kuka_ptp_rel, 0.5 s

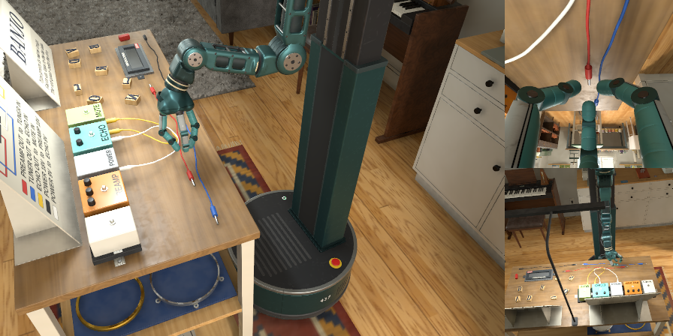R joints 9 -4 110 5 -73 -143, 407 27 902, 6 47 -88, -81 54 23, 23, tips 0 -20 152, 18 10 152, -17 10 152. Torso joints 786. Base. Camera 675 926 1668, -35 -65 -68, -89 46 1

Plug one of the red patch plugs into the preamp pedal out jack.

PTP_REL {A1 -7.35, A2 -0.49, A3 -9.72, A4 -3.85, A5 10.97, A6 6.19}
